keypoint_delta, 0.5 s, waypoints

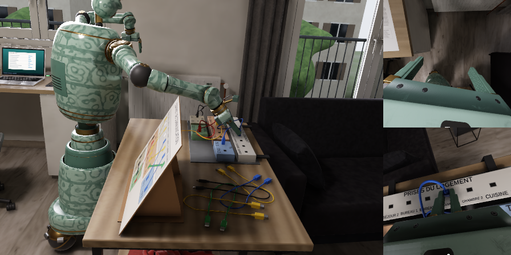R 232 525 1348, 67 75 2, 3 0 -100, 14. L -384 345 2293, 5 97 25, 97 1 -23, 110. Base. Camera 582, 2 36 93, 100 -6 0

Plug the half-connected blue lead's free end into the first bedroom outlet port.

R501503500499501487498501514 L502500499499500501499499501 B500500500
